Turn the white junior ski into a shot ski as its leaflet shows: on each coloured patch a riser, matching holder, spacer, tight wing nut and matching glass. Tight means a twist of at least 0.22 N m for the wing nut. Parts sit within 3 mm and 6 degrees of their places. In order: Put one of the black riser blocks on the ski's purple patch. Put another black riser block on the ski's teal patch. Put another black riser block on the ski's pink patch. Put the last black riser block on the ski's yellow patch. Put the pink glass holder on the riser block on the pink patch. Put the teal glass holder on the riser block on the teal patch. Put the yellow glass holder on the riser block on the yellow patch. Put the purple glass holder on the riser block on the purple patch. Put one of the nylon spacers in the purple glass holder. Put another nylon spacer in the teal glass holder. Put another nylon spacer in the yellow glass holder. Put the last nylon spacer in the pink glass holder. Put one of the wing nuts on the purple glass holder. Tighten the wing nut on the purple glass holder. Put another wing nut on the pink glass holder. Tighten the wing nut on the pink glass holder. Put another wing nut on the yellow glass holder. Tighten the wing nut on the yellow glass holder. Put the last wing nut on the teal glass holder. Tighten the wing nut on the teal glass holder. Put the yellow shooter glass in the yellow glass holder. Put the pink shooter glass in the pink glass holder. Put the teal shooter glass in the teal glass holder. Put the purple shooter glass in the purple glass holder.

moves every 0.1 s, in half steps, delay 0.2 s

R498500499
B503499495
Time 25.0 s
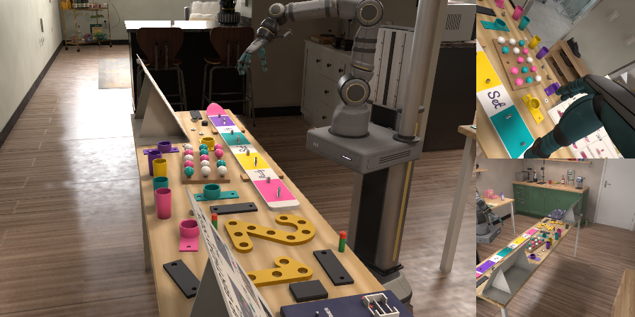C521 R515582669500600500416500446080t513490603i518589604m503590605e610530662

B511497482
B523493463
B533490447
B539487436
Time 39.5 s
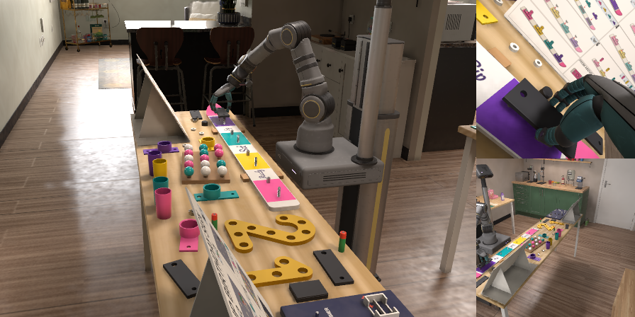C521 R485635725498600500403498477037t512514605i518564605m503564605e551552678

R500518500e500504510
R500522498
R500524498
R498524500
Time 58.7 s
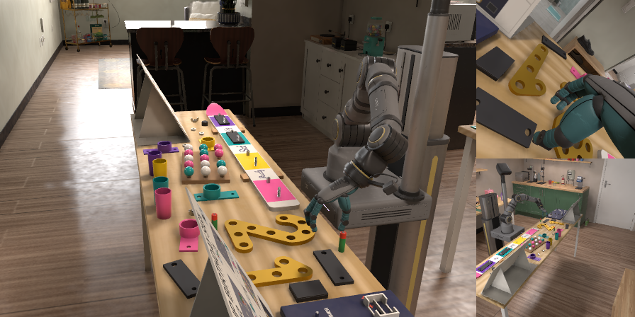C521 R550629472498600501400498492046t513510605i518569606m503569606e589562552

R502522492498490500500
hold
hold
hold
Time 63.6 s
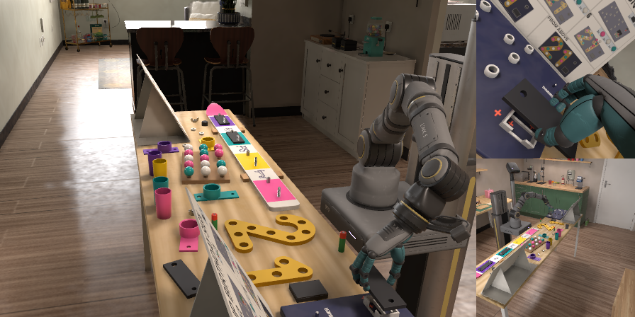C521 R564630423500600500403500477037t513514605i518563605m504564605e599564507

B500565501
B500559501
B499551501
B500542500
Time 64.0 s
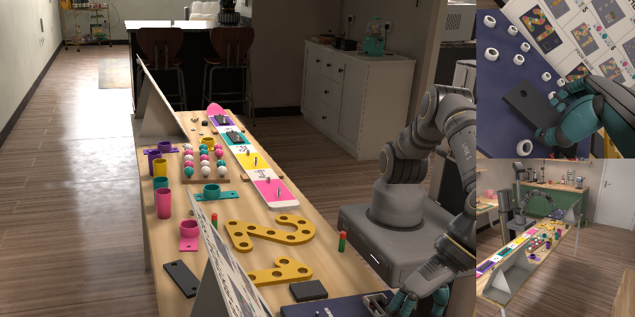C521 R571630396500600501403500477037t513514605i518563605m504564605e606564480

B500532500
B500521500
hold
hold
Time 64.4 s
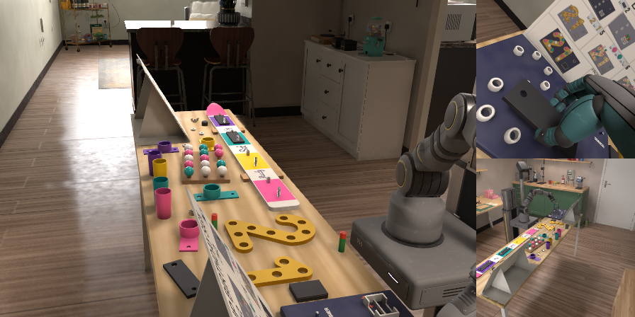C521 R576630379500600501403500477037t513514605i518563605m504564605e610564464

hold
hold
hold
R485496521
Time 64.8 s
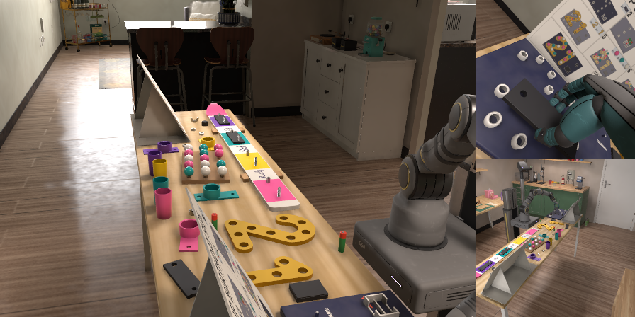C521 R576630377500600500403500477037t513514605i518563605m504564605e611564461

R470494545
R449494574
R435496594
R426496609
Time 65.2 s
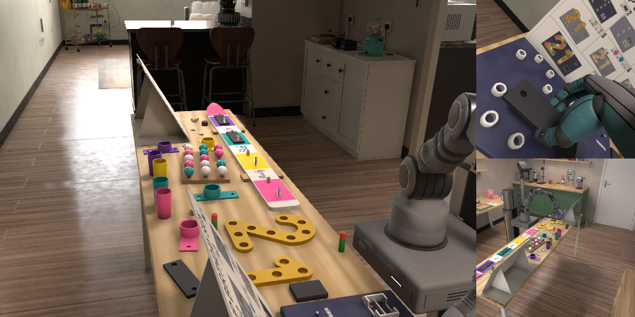C521 R575630379500600500403500477037t513514605i518563605m504564605e611562463

R420496617
R418498621
R418498623
R418500623
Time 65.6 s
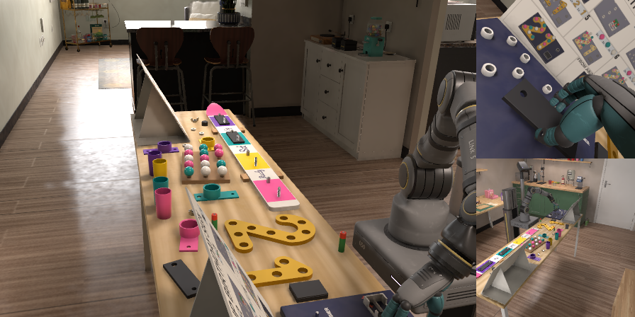C521 R564629395500600500403500477037t513514605i518563605m504563605e608554475

R418498623
R418498621
R418498621
R418498621500500502500
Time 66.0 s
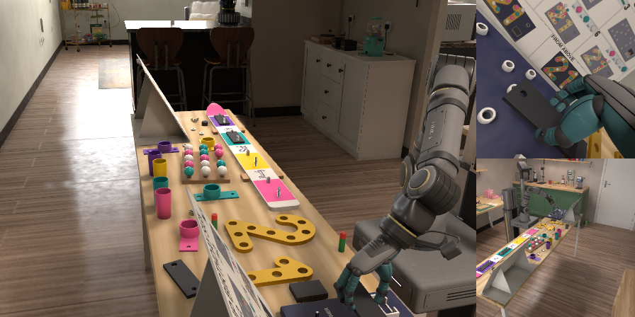C521 R551629415500600500403500477037t513514605i518563605m504563605e606549488

R418500621
R418498621
R420500621
R420498623
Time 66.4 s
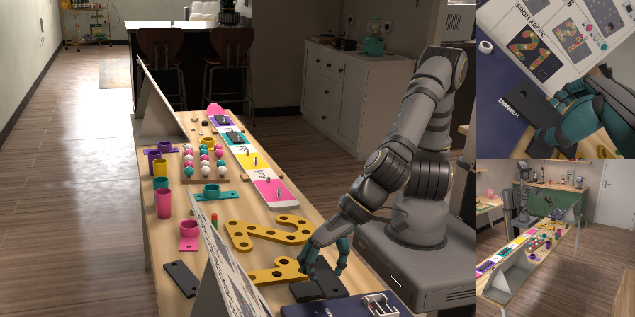C521 R538629435499600500403499476037t513514605i518563605m504563605e606547499

R422498623
R425498625
R427498627
R431498629
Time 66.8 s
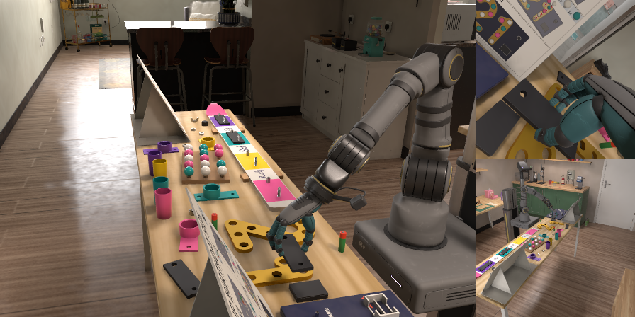C521 R526629454499600500403499476037t513514605i518563605m504563605e606546506

R435498630
R441498634
R447500636
R457500640
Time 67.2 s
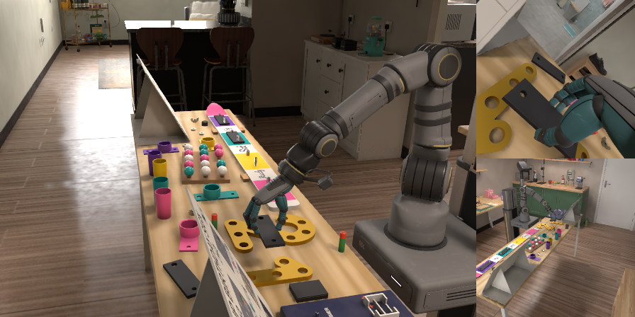C521 R515629475499600500403499477037t513514605i518563605m504563605e606546508

R465500641i499489498m500494499e475504463
R477498643500498502500e473504463
R489496642e469506469
R507496642e476504491
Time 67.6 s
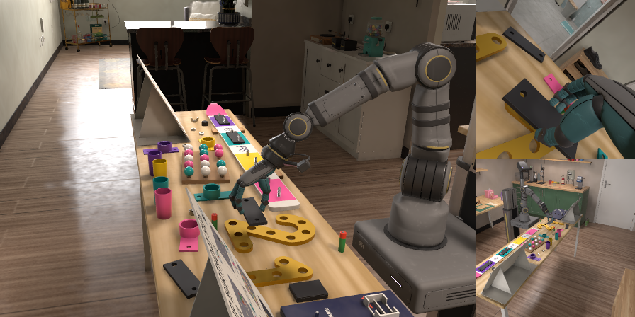C521 R508629498500600500403500477037t513514605i518563605m504563605e603547506

R525498641e482504505
R543500637
R555500632
R563502630502500500500
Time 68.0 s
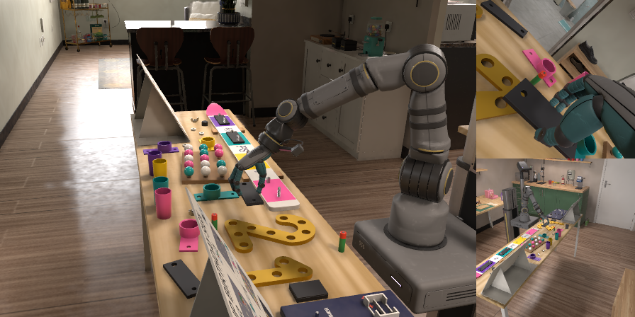C521 R508628521499600499403499476037t513514605i517563605m504563605e598547503

R565504626
R560508616
R552514604
R539524577500500500500
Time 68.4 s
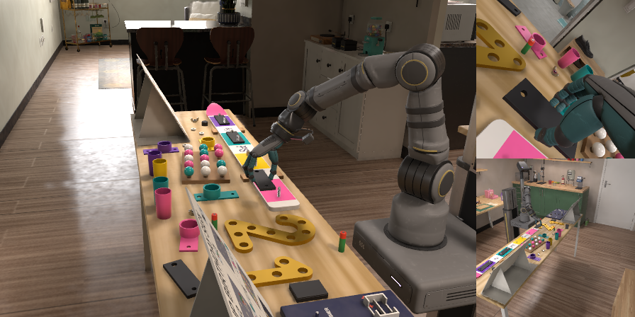C521 R518629542498600500403498476037t513514605i517563605m504563605e597548506

R526532551
R513526526
R504516510
hold
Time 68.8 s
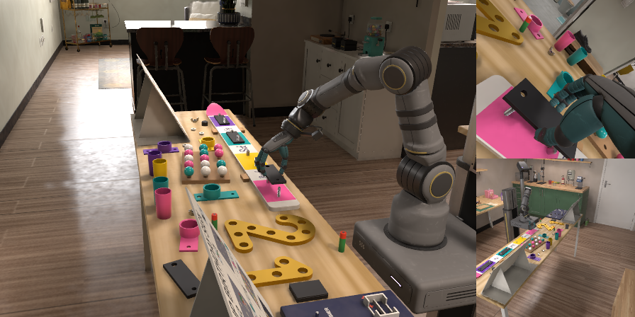C521 R526632556498600500403498476037t513514605i517563605m504563605e589550507

hold
hold
hold
hold
hold
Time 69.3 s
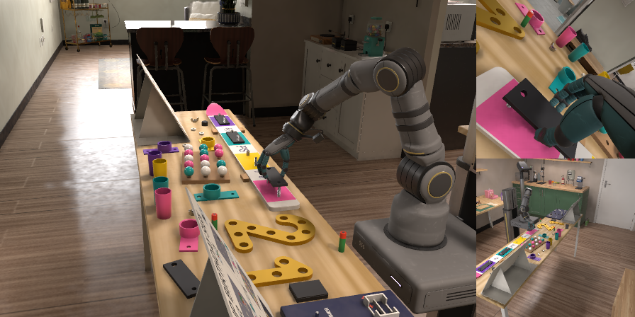C521 R527634557498600500403498476037t513514605i517563605m504563605e587551508

R500500498
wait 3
R498504500500498500500
R498508502500496498500
R498512502
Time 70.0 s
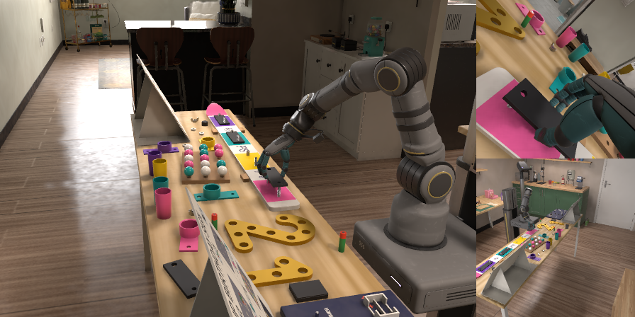C521 R527634557498600500403498476037t513514605i517563605m504563605e588551508

R498512500
R498514500
R500518500
R500522500
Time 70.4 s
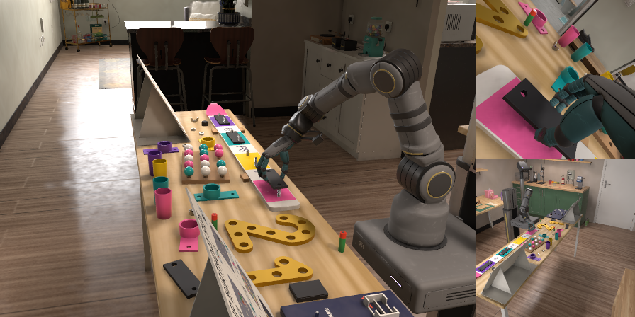C521 R526636557499600500403499474037t513514605i517563605m504563605e586551508

R500524500
R500524500
R498524500
R498520500e480510499
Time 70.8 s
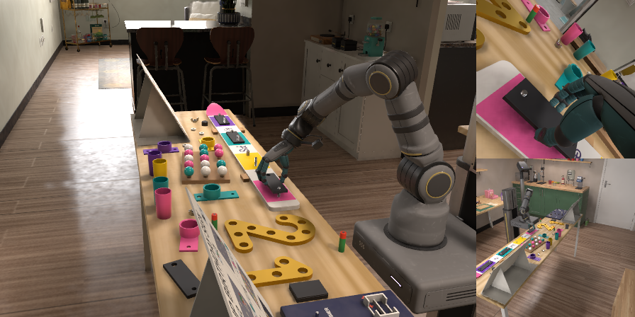C521 R527639557499600500403499474037t513514605i517563605m504563605e584552508

R498516500
R500510500
hold
hold
